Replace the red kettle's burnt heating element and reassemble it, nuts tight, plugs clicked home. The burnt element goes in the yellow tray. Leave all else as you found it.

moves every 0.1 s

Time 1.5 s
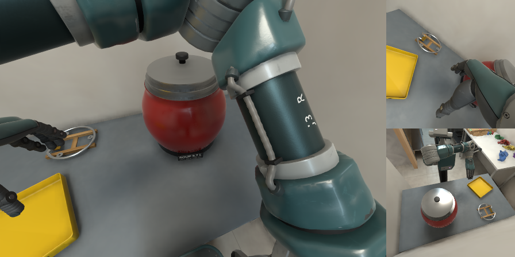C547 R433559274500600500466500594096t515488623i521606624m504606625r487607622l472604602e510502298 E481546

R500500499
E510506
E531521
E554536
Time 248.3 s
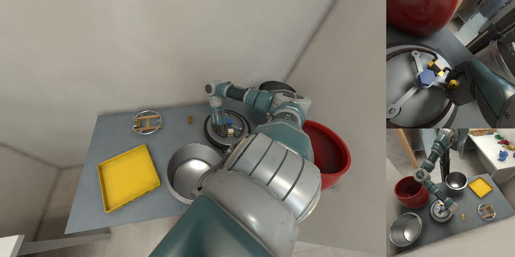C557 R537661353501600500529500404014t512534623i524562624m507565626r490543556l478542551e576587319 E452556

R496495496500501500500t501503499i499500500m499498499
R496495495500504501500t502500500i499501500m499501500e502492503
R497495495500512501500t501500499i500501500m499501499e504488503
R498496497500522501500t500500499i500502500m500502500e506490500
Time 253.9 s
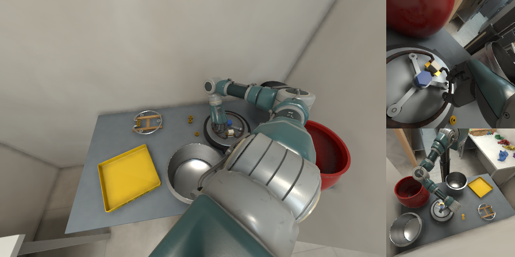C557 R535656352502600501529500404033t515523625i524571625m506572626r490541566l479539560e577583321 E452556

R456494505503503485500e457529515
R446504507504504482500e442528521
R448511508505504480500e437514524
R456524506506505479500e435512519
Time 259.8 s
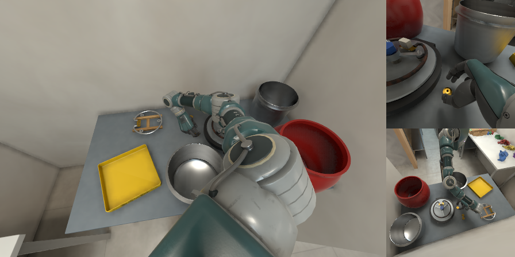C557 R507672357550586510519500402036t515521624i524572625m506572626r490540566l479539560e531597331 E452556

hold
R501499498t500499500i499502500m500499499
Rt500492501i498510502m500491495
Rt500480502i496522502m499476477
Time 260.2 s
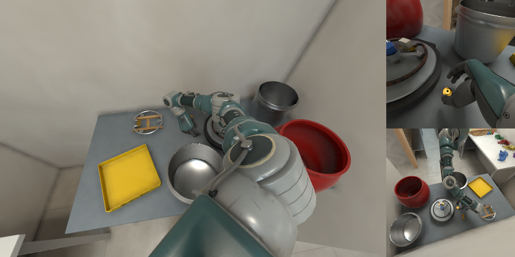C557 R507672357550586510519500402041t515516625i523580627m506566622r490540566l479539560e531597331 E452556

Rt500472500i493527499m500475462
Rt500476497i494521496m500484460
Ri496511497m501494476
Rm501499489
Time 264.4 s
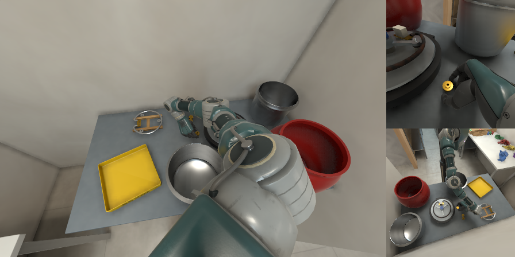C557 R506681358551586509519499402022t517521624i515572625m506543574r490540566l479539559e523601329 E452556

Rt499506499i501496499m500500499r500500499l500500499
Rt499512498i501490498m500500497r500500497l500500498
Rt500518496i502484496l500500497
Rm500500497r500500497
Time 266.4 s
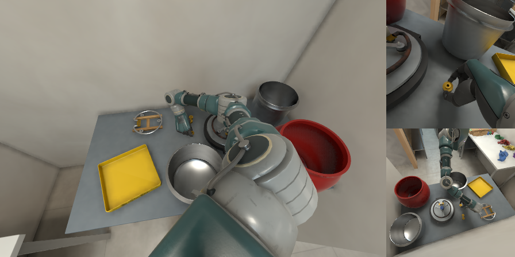C557 R498673353529596504507502400012t515529624i516566625m506545563r490542556l478542551e537598330 E452556

R476494486499510522500t502516495i502484495
R476494486500510522500
R477495486501509522500
R479496487501509521500
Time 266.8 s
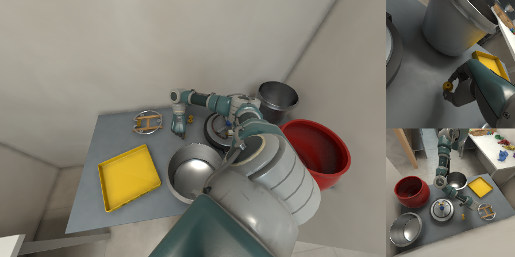C557 R487671347499600502493502400011t516530624i515566625m506545563r490542556l478542551e547598328 E452556

R480499487502508520500e522499494
R481501488502508519500
R482502488503507518500
R484503488504507517500
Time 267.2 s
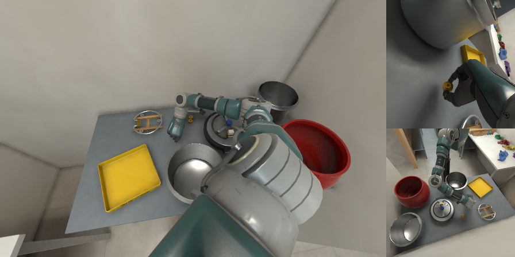C557 R478671343474596507482502402011t516530624i515566625m506545563r490542556l478542551e556598325 E452556

R484504488505507517500
R484504489505507518500
R484504489504507518500
R484505488504506517500t503514497i502485496r499501499
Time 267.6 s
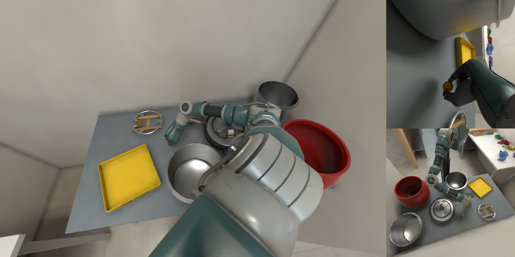C557 R471673339452587516471502404011t516530624i515566625m506545563r490542556l478542551e563600320 E452556

R483505488505506517500t503515496i503483495
R483505488505507517500t502510498i502488497
R484505488504507517500t501506498i501493498
R486504489504506515500
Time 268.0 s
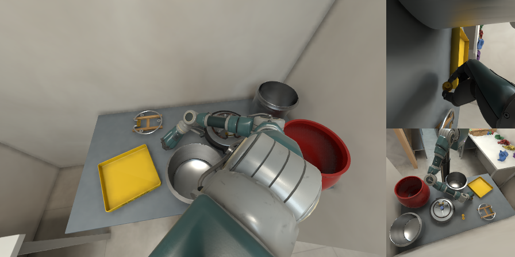C557 R463674335436572526462500407012t517528624i515566625m506545563r489543556l478542550e567606313 E452556

R488504491503505512500t500507498r500500501l500500501
R493502495502503507500m500500501
hold
R500499499
hold
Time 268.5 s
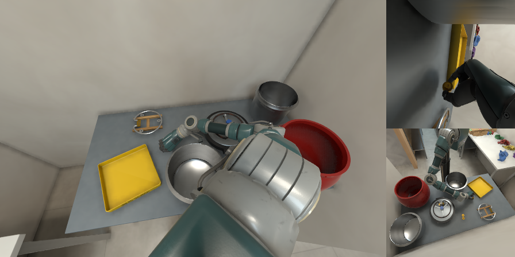C557 R460675334431566530459498409012t517528624i515566625m506545563r490543557l478542551e567610308 E452556

R500500498
R500503498
R500506498
R500508499
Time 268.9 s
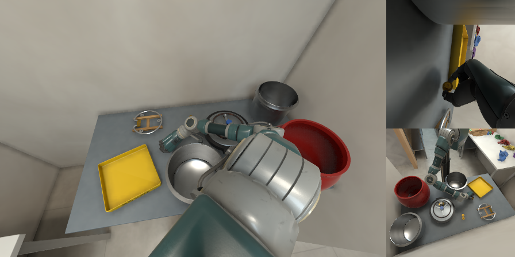C557 R460677334431566530459499409012t517528624i515566625m506545563r490543557l478542551e567611307 E452556

R500508499
R500508499
R500507499
R500505499
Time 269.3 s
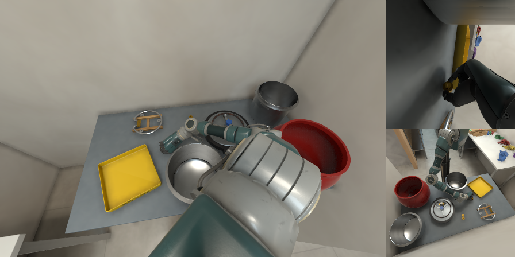C557 R460680334431566530459498409012t516528624i515566625m506545563r490543557l478542551e565613306 E452556

Rt501508498i501492498
R500501499t502510498i501490498
Rt503511498i502488497e501498503
Rt502512497i502487496m500500499r500500499
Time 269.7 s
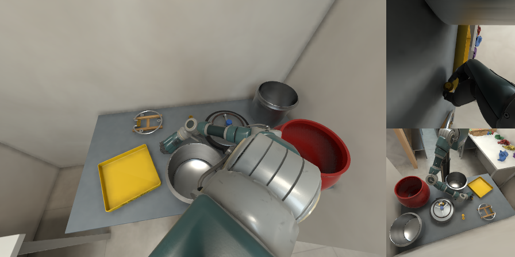C557 R460680334431566530459499409011t516530624i515566625m506545563r490543557l478542551e565613306 E452556

Rt503514496i503485495
Rt502511497i502488497
Rt501504499i501496499m500500501
Rt500499500i500501500m500500501r500500501
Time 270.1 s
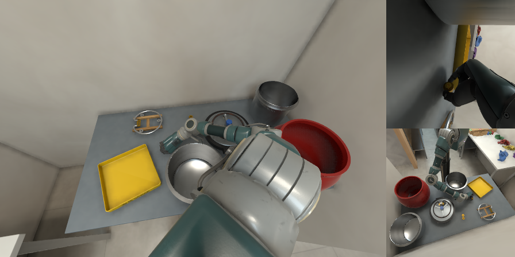C557 R460680334431566530459499409012t516529624i515566625m506545563r490543556l478542551e565612307 E452556

Rt500499500i500502500
Rt500498500i500502500
Rt500497500i500502500
Rt500493500i500505500m500499502r500500501l500499501
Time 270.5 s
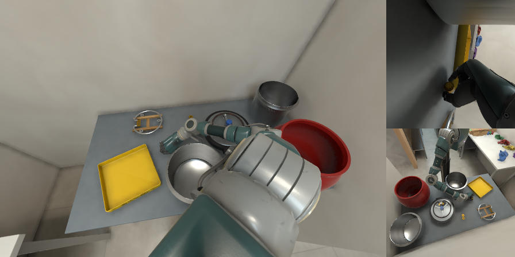C557 R461680334431566530459499409016t516526624i515569625m506545564r490543557l478542552e565612306 E452556

Rt500492500i500506500m500499505r500500503
Rm500498507r500498506l501499503
Rt500496500m500499507r500499504l502497504
Rm500500505r500500503l501499505
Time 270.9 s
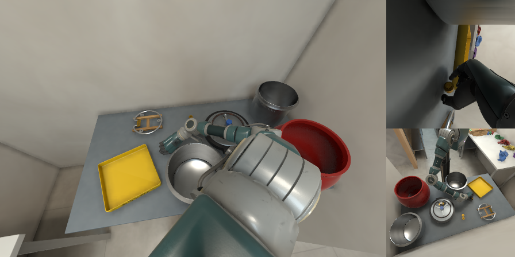C557 R460680334431566530459499409025t515519624i515575625m506543572r490541562l479539555e565612307 E452556

Rr500500502l500499504
Rm500500502r500500502
Rl500500502
Rr500499501
Rr500499501
R499498499498500495500
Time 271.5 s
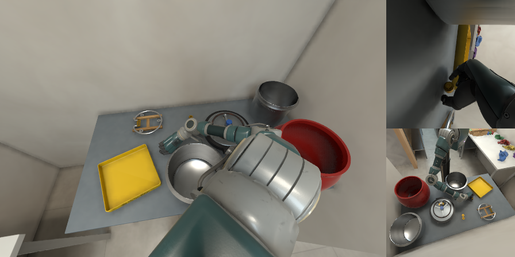C557 R460680334431566530459499409026t515518624i515575625m506543574r490541565l478539559e565612307 E452556

R498497500495500489500r500499501
R497495501492500482500
R496495501489500477500
R496494501487499473500
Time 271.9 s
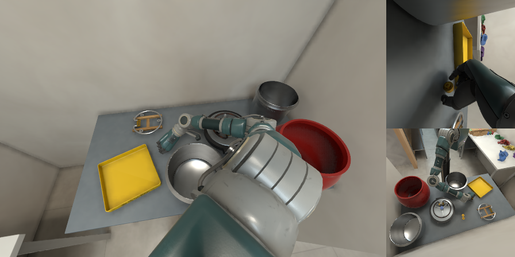C557 R460679334447582522459498409026t515518624i515575625m506543574r490540566l478539559e560608315 E452556

R496495501486500471500
R495495501486500470500
R495496501487500470500
R495498501487500470500
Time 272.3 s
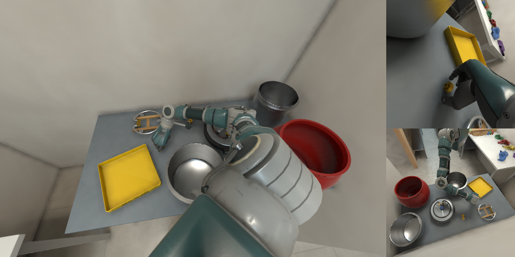C557 R460679334485599504459498409026t515518624i515575625m506543574r490540566l478539559e543606324 E452556

R495500501487500470500
R495500501487499471500
R495501500488499473500
R496501499490500478500
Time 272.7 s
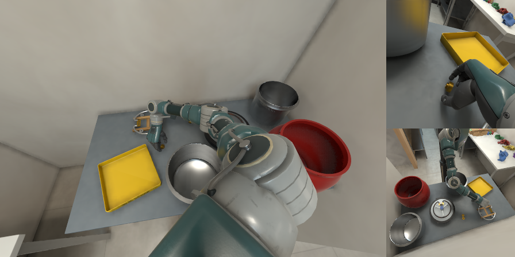C557 R459679335525596486459498409026t515518624i515575625m506543574r490540566l478539559e518605325 E452556

R498500499493500484500
hold
hold
R501500499500500500500
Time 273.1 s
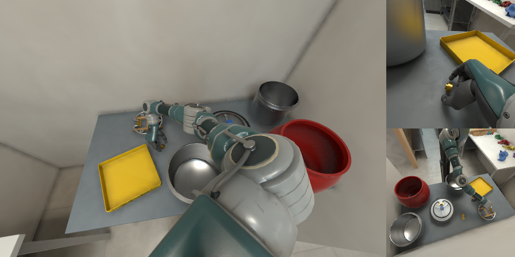C557 R460679335539590480459498409026t515518624i515575625m506543574r490540566l478539559e506603323 E452556

hold
R499499498
hold
R498500499
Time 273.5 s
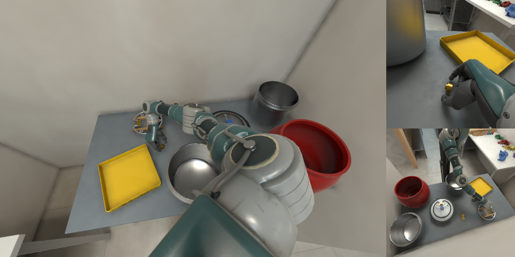C557 R459679335539590480459498409026t515518624i515575625m506543574r490540566l478539559e505603323 E452556

R496500501
Rt500505500i500495500
Rt500511500i500490500
Rt500511500i500490500
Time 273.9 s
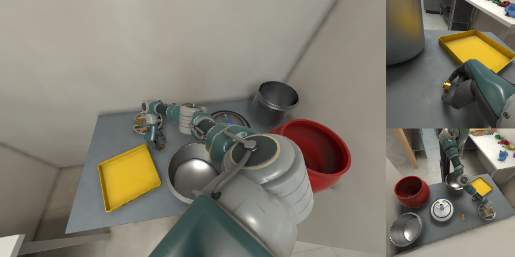C557 R458679335539590480459498409019t515523624i515570625m506543574r490540566l478539559e502603323 E452556

Rt500504499i500496499
Rt500507498i501493498m500500497r500501498l501500498
Rt501512496i502487496r500500497
R500499498t501513496i502487496m500500497r500500497l501501497
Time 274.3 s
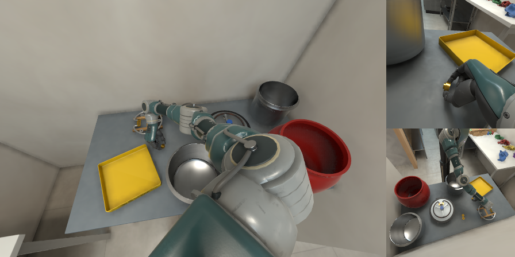C557 R458679335539590480459498409011t515529623i516565625m507543572r490540564l479539558e502603323 E452556

Rt501514496i502486496m500500497r500500497
Rm500500497r500500497l501500498
Rm500500497r500500497l500500498
Rm500500497r500500497l500500498
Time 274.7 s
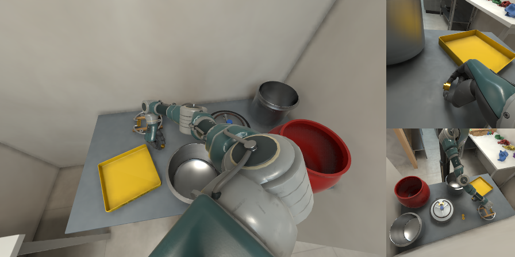C557 R458679335539590480459498409010t515529623i516565625m507543568r490540561l479540555e502603323 E452556

R500495498m500500497l500500498
R500489499m500500497r500501497l500501498
R501486499502500503500
R503488498504500508500t502514496m500501498l500501498
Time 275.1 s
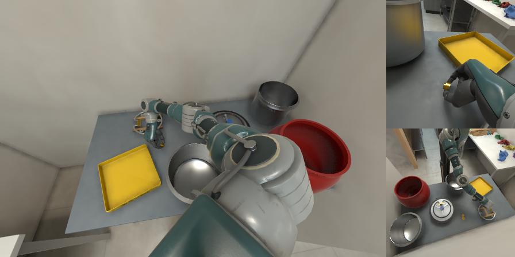C557 R458676336538591481459498409010t515529623i516565625m507543565r490541558l478541553e506603324 E452556

R504492497507500515500e546502509
R505496497510500521500m500501498r500501499l500501499e555502507
R505498496512501525500e560502503
R505500495512501527500
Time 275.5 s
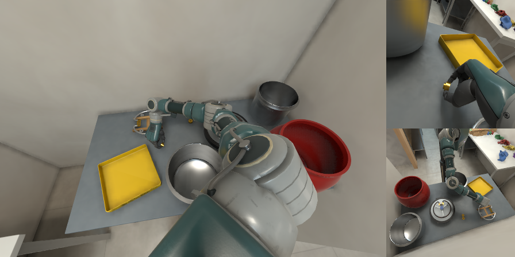C557 R458675335512599493459499409011t515529623i516565625m507545563r490542556l478542551e528604327 E452556

R505500496513500528500r499502499
R505500496513500529500
R505500497513500529500
R505502496513500528500
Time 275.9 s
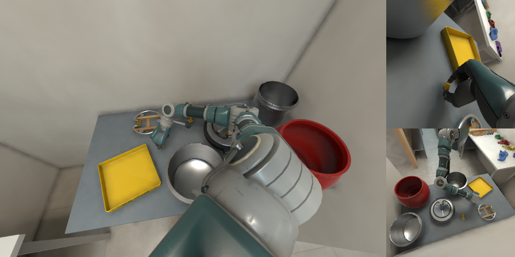C557 R459675335472595511459499409011t516529623i516565625m507545562r490543556l478542551e550604323 E452556

R504503496513500528500
R504503496512500528500
R503503497511500526500
R503503497510500523500
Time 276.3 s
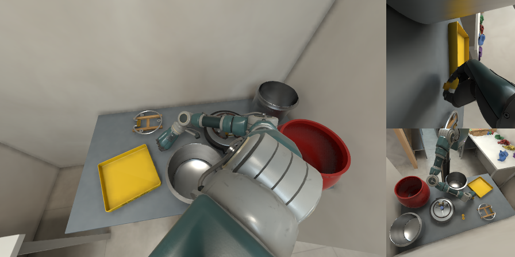C557 R459675335443578524459498409011t516529623i516565625m507545562r490543556l478542551e564607313 E452556

R502505497508500517500
R501509498505500510500
R500509498503500504500
hold
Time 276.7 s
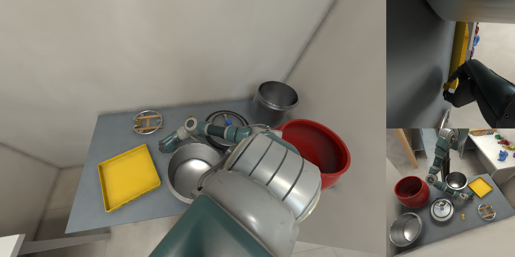C557 R459678334428562531459498409011t516529623i516565625m507545562r490543556l478542551e566613306 E452556

hold
hold
R500502499
R500505499
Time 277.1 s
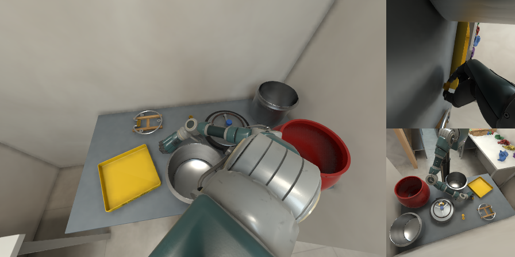C557 R459679334428562532459499409011t516529623i516565625m507545562r490543556l478542551e565613305 E452556

R500506499
R500506499
hold
hold
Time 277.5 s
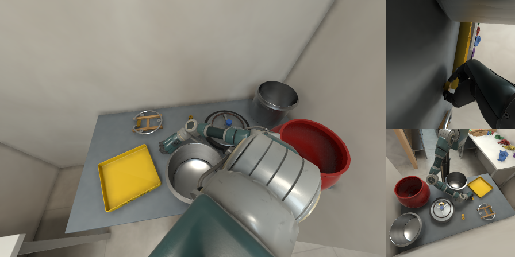C557 R459680335428562532459499409011t515529623i516565625m507545562r490543556l478542551e564615305 E452556

Rt503514496
hold
Rt502511497i501490497
Rt500504499i500497499
R500498499t500499500i500501500
R499491499498500496500e503490510
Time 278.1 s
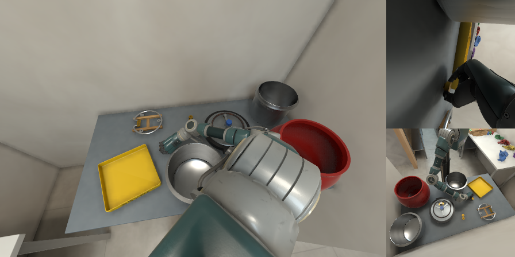C557 R459680335428562532459499409012t515529623i515566625m507545562r490543556l478542551e564614305 E452556

R499484500497500493500t500498500i500501500e503483519
R499479501495501490500t500498500i501502500
R500479500494502488500t499494500i500506500m500500502r500499501l500499501
R500481502492504485500t500492501i500508501m500499506r500499502l500500503
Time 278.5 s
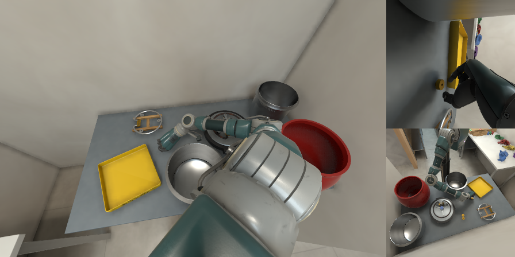C557 R459674335437572528458498409017t515525623i516569625m507545563r490543556l478542551e565606313 E452556

R501484503490505482500t500493501m500499508r500498506l500499504
R502486504488506480500m500499507r500499504l501498506
R502486505488507480500t500498500i500502500m500500505r501497504
R502487505488508480500m500500504r501498504l501500502
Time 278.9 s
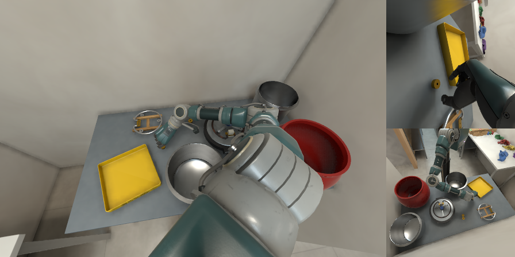C557 R461668336460590520450497413026t515518624i515575626m507543572r490541562l478540557e561600321 E452556

R502487504488508479500r500499503l500500502
R502487504488507479500
R502488504489506481500r500501501
R502491503491506484500r500501501l501499501
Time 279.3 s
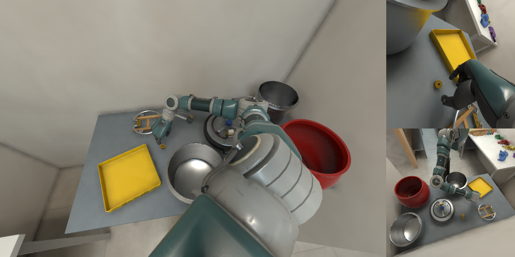C557 R463664338489599506441499419027t515518624i515576626m507543574r490540565l478540559e552598326 E452556

R501493502493504488500r500501501
R500496500496502494500r500500501
hold
hold
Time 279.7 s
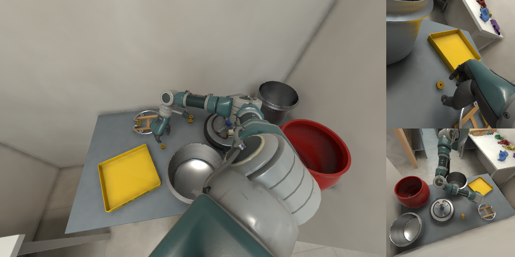C557 R463662339500600500438500421027t515518624i515576626m507543574r490540566l479539560e548598328 E452556

hold
R500499499t500496501i500505501m499500504
Rt500487502i502514502m498504522
Rt500478500i505520500m498525542
Rt500476498i506519499m500549543
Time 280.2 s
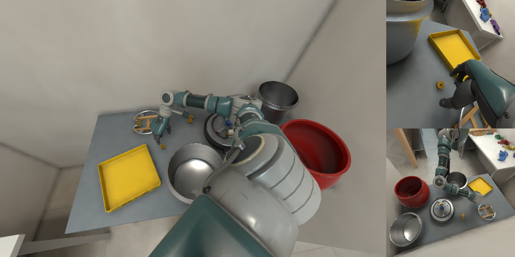C557 R463662339500600500438500421049t515505626i518591627m505548599r490540566l479539560e548598328 E452556

Rt500483497i504514497m501557526
Ri504509498m501536507
Rm501518500
hold
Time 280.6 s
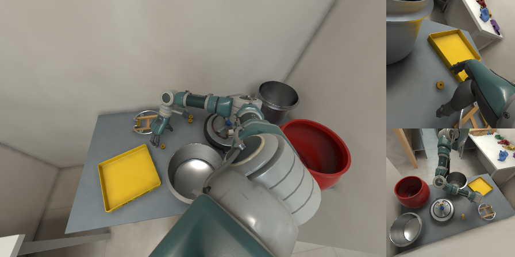C557 R463662339500600500438500421096t515488623i524606624m506603625r490540566l479539560e548598328 E452556

hold
hold
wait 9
Re499504498
Re498512492
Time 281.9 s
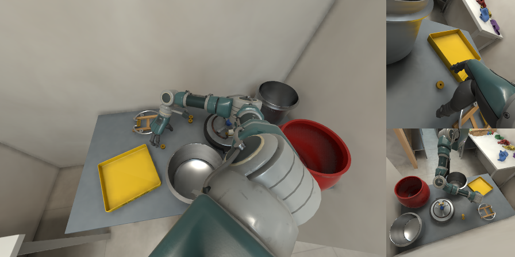C557 R463662339500600500438500421096t515488623i524606624m506606625r490540566l479539560e548598328 E452556

Re496519488
R500500498e495522485
Re493522485
Re491522484
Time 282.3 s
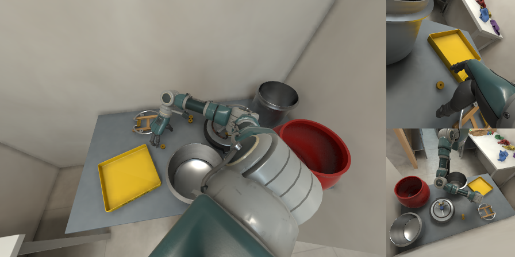C557 R463662339499600500438500421096t515488623i524606624m506606625r490540566l479539560e547606322 E452556

Re490521484
hold
hold
hold
hold
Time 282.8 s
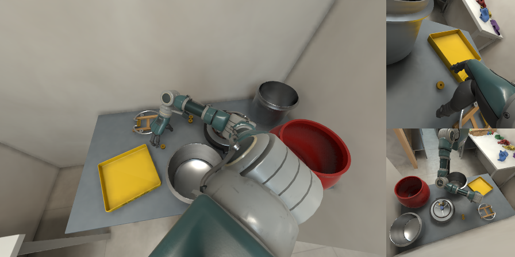C557 R464662339500600500438500422096t515488623i524606624m506606625r490540566l479539560e545612318 E452556

hold
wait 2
R508496500500502500500t500509501i500496501m500495500
R518492503500505500500t500515501i500491501m500490500
R531487506500508500500t500516501i500488501m500487500
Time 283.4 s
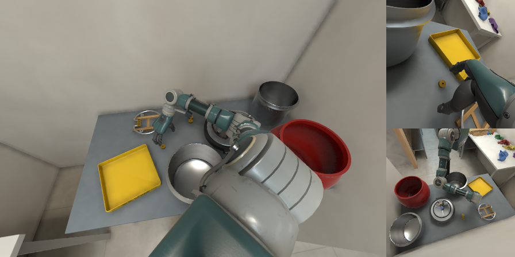C557 R468661340500600500435500424084t515500624i524598626m506599625r490540566l479539560e548611318 E452556

R540484507500510500500t500514500i500488500m500487500e539489494
R546482509500512500500t500514500i500489499m500488500
R548481510500513500500t500507500i500489500m500488500
R549480511500513500500t500506500i500489500m500489500
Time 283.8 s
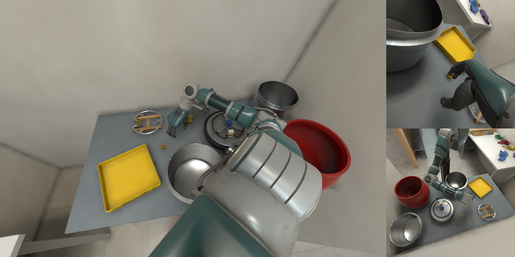C557 R487653344499600500423500437055t515513624i524583625m506583625r490540566l479539560e566604315 E452556

R549481510500513500500t500506500i500498500m500499500l500500499
R550484510500514499500t500501500i500499500m500499500
R551486511500514499500i500499500m500499500
R552490511500513500500t501505500i500494500m500494500r500500499
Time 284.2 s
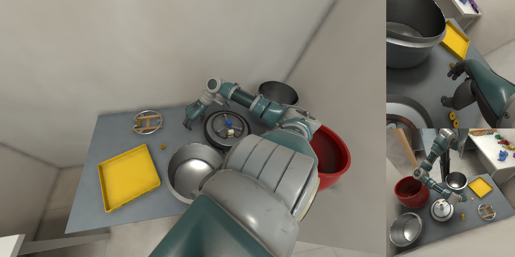C557 R507647349500600500412500453049t515515624i524580625m506580625r490540566l479539559e583594308 E452556

R552492511500513500500t500501500i500498500m500498500r499500500
R552495511500514500500t500503500i500498500m500499500
R553496512500515499500t500498500r500500501l500500501
R553497511500514499500
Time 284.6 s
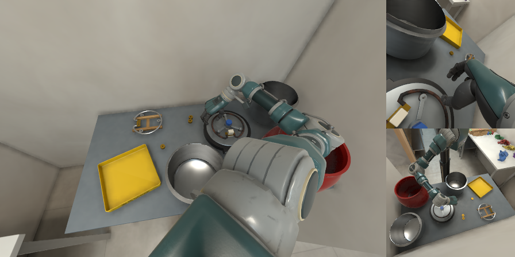C557 R529645355499600500404500472045t515518624i524577625m506578625r490540566l479539560e591594297 E452556

R552497511500514499500t500498500
R549499510500513500500
R543502510500512500500
R529508506500508499500
